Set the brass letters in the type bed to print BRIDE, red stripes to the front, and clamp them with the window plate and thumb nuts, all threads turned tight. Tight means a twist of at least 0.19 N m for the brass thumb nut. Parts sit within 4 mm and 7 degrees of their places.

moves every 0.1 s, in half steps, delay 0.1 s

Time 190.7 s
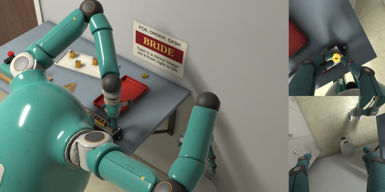C543 R549749442500600500440499580126t500425646i512574647m488574647e521707374 L477790509500600500527500404016t500517645i512483646m488485646e454693568

L501496498500474500500
L500496500500452500500m500497500e496486492
L499498502500428500500
L500498500500406500500m500498500e495476483
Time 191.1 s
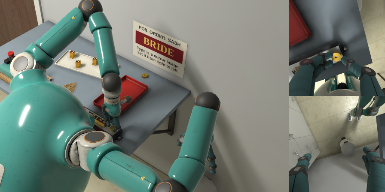C543 R549749442500600500440499580126t500425646i512574647m488574647e521706374 L477789509500600500558499419020t500520645i512482646m488483646e453690567

L500500500502392501500i500499500
L502500501502386501500
L502500501502382501500e496472475
L501500503502382501500
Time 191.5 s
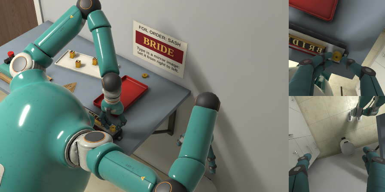C543 R549749442499600500439500580126t500425646i512574647m488574647e521706374 L477789509500600500600500500021t500520645i512481646m488481646e453685562

L499500502500384500500e493466468
L500500500500384500500
L500500500502382501500
L500500500502382501500
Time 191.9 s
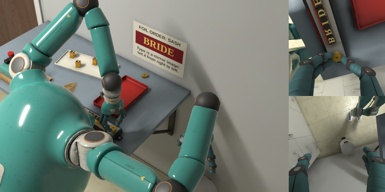C543 R549749442500600500440500580126t500425646i512574647m488574647e521706374 L477789509500600500572500570021t500520645i512481646m488481646e451678555

L501500503502382501500
L499500502502384501500
L500500500500386500500
L500502500500400500500
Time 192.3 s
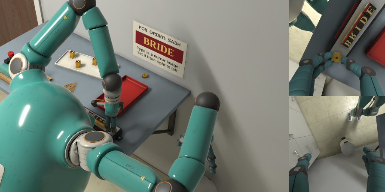C543 R549749442499600500440500580126t500425646i512574647m488574647e521706374 L477789509500600499493501600021t500520645i512481646m488481646e450671545

L500504500502418501500
L500504500502454501500e496482452
L500502500500484500500e494482451
Le493484455
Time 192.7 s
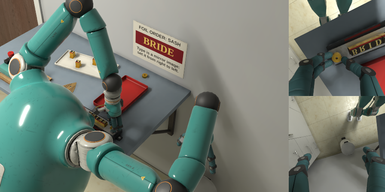C543 R549749442499600500440500580126t500425646i512574647m488574647e521706374 L477790509500600500455500589021t500520645i512481646m488481646e449667534

Le494488459
Le493492466
L500502500500494500500t500495500i500504500m500504500
L500504500500480500500
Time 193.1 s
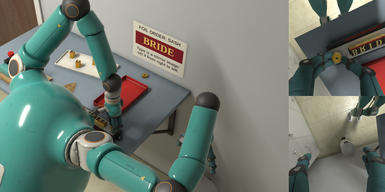C543 R549749442499600500440499580126t500425646i512574647m488574647e521707374 L477790509500600500452500588018t500518646i512483646m488483646e448665527

L500506500500478500500t500501500m500504500
Lt500502500i500499501m500504501
Lt500498499i500499500m500499500
L500504500t500493498i500502499m500501499
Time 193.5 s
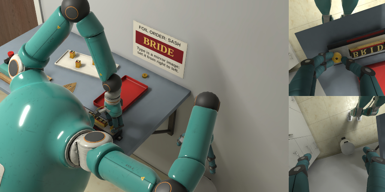C543 R549749442500600500440499580126t500425646i512574647m488574647e521707374 L477790509500600500445500584018t500519646i512483646m488485647e448665525

Lt500491498i500504499m500502499
Lm500503499
hold
L501502498500508500500i500505499m500504499
L501502498500522500500
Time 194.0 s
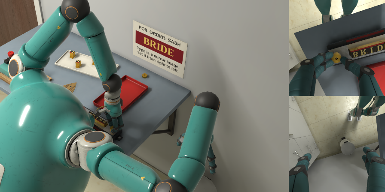C543 R549749442500600500440500580126t500425646i512574647m488574647e521707374 L477790509500600500446500584016t500517646i512483647m488485646e448665525

L501504498500540500500
L501504498498562499500e507508532
L501504498498582499500e510514553
L499504497497596501500e516530585
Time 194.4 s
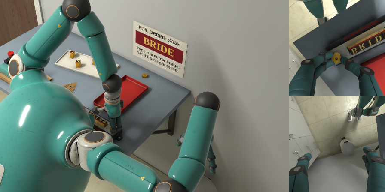C543 R549749442500600500440499580126t500425646i512574647m488574647e521706374 L477790509500600500479500598016t500518646i512484647m488485646e449667532

L497504497497604501500e519552616
L499504497498606499500e517560611
L501504498498606499500
L499502497498606499500
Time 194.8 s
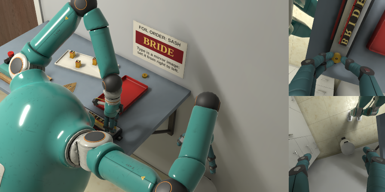C543 R549749442499600500439500580126t500425646i512574647m488574647e521706374 L477790509500600500560501580016t500518646i512484647m488485646e452677553

L499502497498606499500
L499504497498608499500
L499504497498606499500e506526525
L499504497500606500500
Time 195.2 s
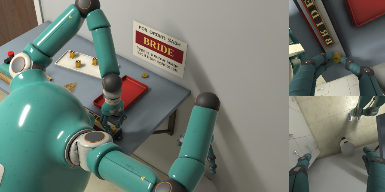C543 R549749442499600500440500580126t500425646i512574647m488574647e521706374 L477790509500600499597500524016t500518646i512484647m488486646e453683560

L499504497500606500500
L498504499498606499500e504528523
L498504499498606499500
L498504499498606499500
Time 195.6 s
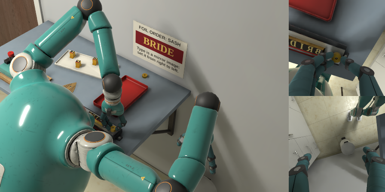C543 R549749442500600500440499580126t500425646i512574647m488574647e521706374 L477790509500600500581500441016t500517646i512484647m488485646e454688565

L498504499498598499500e503522514
L498504499500582500500
L498500499500556500500t500497499i500502499m500501499
L498498499t500501500i500501500m500501500
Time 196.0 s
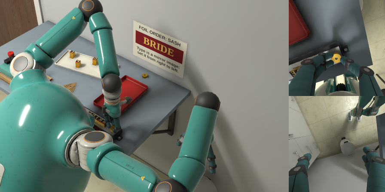C543 R549749442500600500440499580126t500425646i512574647m488574647e521706374 L477790509500600500534500406016t500517646i512483647m488485646e454692567

L500496500500498500500t500502500i500499500m500499500
L500494500500482500500t500503500i500498500m500497500
L500494500500462500500
L502496501500440500500m500497500e496482488
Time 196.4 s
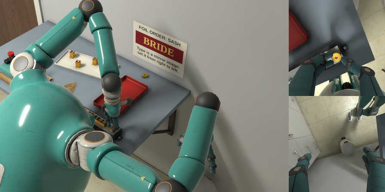C543 R549749442500600500440499580126t500425646i512574647m488574647e521706374 L477789509500600499546499411020t500520646i512481647m488483646e453691567

L502498501502418501500
L502500501502398501500
L502500501502386501500
L502500501500384500500e496474477
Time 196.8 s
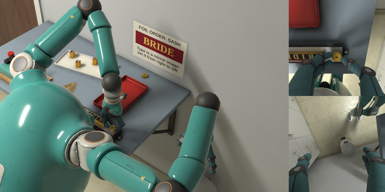C543 R549749442500600500440499580126t500425646i512574647m488574647e521706374 L477789509500600500588500453022t500520646i512481647m488481646e453686563

L499500502502384501500
L499500502502384501500
L500502500502382501500e494464464
L500500500502382501500
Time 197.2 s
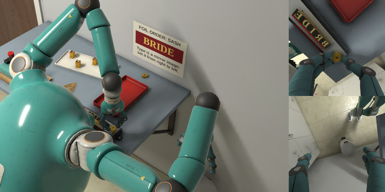C543 R549749442499600500440500580126t500425646i512574647m488574647e521706374 L477789509500600500588500548022t500520646i512481647m488481646e452679557

L500500500502382501500
L502500501500384500500
L499500502500384500500
L499500502502382501500
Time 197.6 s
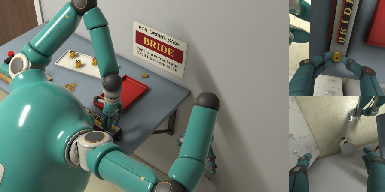C543 R549749442499600500440500580126t500425646i512574647m488574647e521706374 L477789509500600499530501596022t500520646i512481647m488481646e450672547

L500502500502392501500
L500504500503408499500
L500506500502428501500t500494500i500506500m500504501
L500508500500450500500m500504501
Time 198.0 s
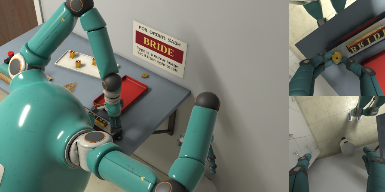C543 R549749442500600500440500580126t500425646i512574647m488574647e521706374 L477790509500600500451500587020t500519646i512482647m488482647e449668536

L500506500500472500500t500494500i500506500m500505500
L500504500t500500499i500501499m500507499
L500506500t500496498i500504498m500503498
Lt500492497i500506498m500504498
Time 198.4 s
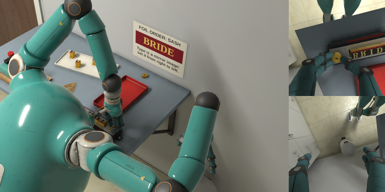C543 R549749442500600500440500580126t500425646i512574647m488574647e521706374 L477790509500600500440500580016t500518646i512485647m488486647e449667532

hold
hold
hold
L500506500498514499500
L500506500498532499500
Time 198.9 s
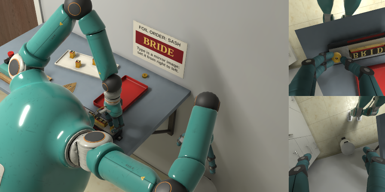C543 R549749442500600500440500580126t500425646i512574647m488574647e521706374 L477790509500600500441500581015t500517646i512484647m488485647e449667532

L500506500500554500500
L501506498500574500500
L501504498499594502500
L498506499497608501500e513532564
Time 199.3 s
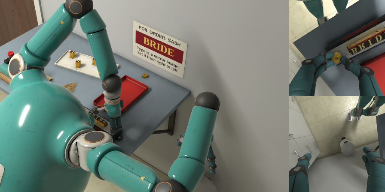C543 R549749442500600500440499580126t500425646i512574647m488574647e521706374 L477790509500600500490500600015t500517646i512484647m488486646e450669539

L498506499497614501500e516552591
L499504497498614499500e515558588
L498506499498614499500
L498506499498614499500
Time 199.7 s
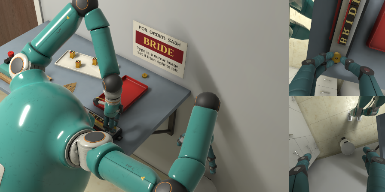C543 R549749442499600500440500580126t500425646i512574647m488574647e521706374 L477790509500600500566500575015t500517646i512484647m488486646e452679556

L498506499500614500500e508530531
L498506499500614500500
L498506499498614499500
L498504499497616501500e505532527
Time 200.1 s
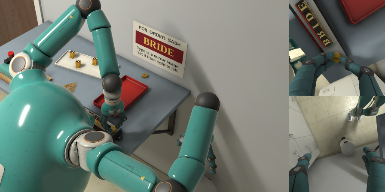C543 R549749442500600500440499580126t500425646i512574647m488574647e521706374 L477791509500600500600500501015t500517646i512484647m488486646e453685562

L498504499497614501500
L498506499498614499500e504524518
L498506499498614499500
L498504499500610500500i500507497
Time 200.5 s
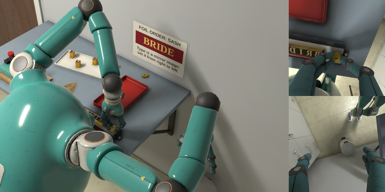C543 R549749442500600500440499580126t500425646i512574647m488574647e521706374 L477791509500600499575499434015t500517645i512484647m488486646e454690566

L498504499500594500500e505520510
L498504499498574499500t500495499i500506498m500502500
L500500500498542499500t500499500i500502500m500501500
L500496500500512500500t500501500i500500501m500499500
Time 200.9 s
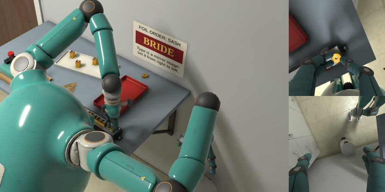C543 R549749442500600500440499580126t500425646i512574647m488574647e521707374 L477790509500600499523499403015t500516646i512483647m488485647e454693568

L500496500500490500500t500503500i500498500m500498500
L500496500500474500500t500504500i500497500m500497500
L500496500500452500500t500503500
L502498501502430501500m500498500e498480489
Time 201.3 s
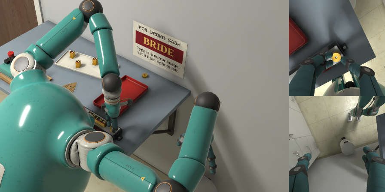C543 R549749442500600500440499580126t500425646i512574647m488574647e521707374 L477790509500600499542499409021t500520646i512480648m488482647e454692568

L502500501502408501500i500500499
L502500501502392501500
L502502501502384501500e497474478
L501498503503384499500
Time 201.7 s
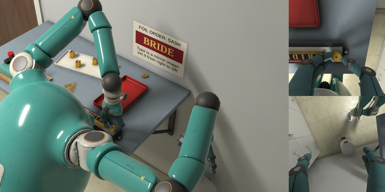C543 R549749442499600500439500580126t500425646i512574647m488574647e521706374 L477790509500600500593500464022t500520646i512481647m488481647e453687564

L499500502502384501500
L500500500500384500500
L502500501502382501500e495468466
L499500502502382501500
